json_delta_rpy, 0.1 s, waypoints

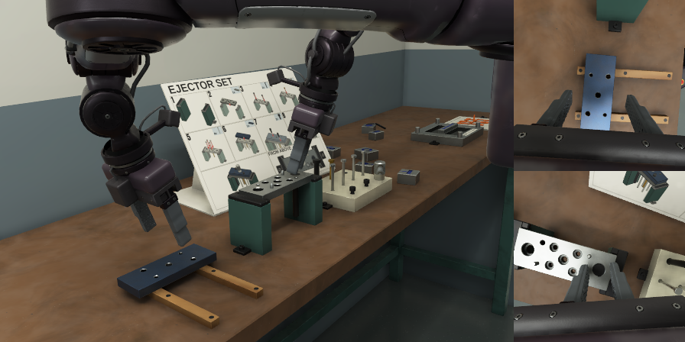R 507 -61 121, 29 10 -95, 35 -94 1, 29. L 537 238 87, -1 -33 -94, -100 3 0, 75. Base. Camera -15 655 375, 63 -72 -29, -76 -65 -4

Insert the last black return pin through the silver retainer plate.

{"right": {"position": {"x": 5.8, "y": -16.6, "z": 19.4}, "rotation": {"roll": 0.5, "pitch": 0.2, "yaw": -0.2}}, "left": {"position": {"x": -0.3, "y": -0.1, "z": 0.2}}, "base": {"forward": 0.0, "left": 0.2, "turn_left": 0.0}}
